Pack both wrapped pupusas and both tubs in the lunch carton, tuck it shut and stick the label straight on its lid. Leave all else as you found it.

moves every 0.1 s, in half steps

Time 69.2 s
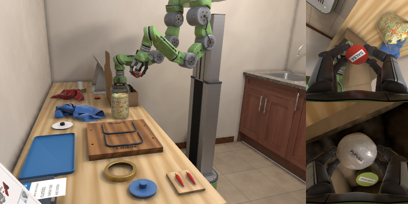C516 R447610655500600499600500498095t519444647i518555647m482554647r482445647e510544699 L480561600470594519446500416031t519523646i518477646m482475646r482525646e557541620

R502500502t500499500i500501500m500501500r500499500
Rt500498500i500502500m500502500r500498500
Rt500497500i500502500m500503500r500497500
Rt500495500i500505500m500506500r500495500
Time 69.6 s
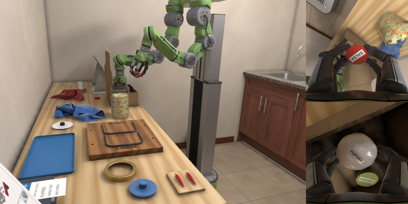C516 R447610655500600499600500498100t519441647i518557647m482556647r482442647e510544700 L480561600470594519446500416030t519523646i518477646m482475646r482525646e557541620

Rt500497500
hold
hold
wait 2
R502488502 L488510516497506495500
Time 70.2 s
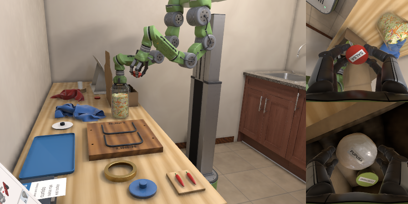C516 R447610655500600499600500498106t519439647i518561647m482560647r482439646e510544700 L480561601471594519445500416030t519523646i518477646m482475646r482525646e557541620

R502470502 L462532543489516488500
R500444500t500508500i500494500m500495500r500506500 L443548565484524484500
R500418500t500513500i500489500m500489500r500512500 L435552574480526483500
R499404506t500512500i500488500m500489500r500512500 L437550574480528483500
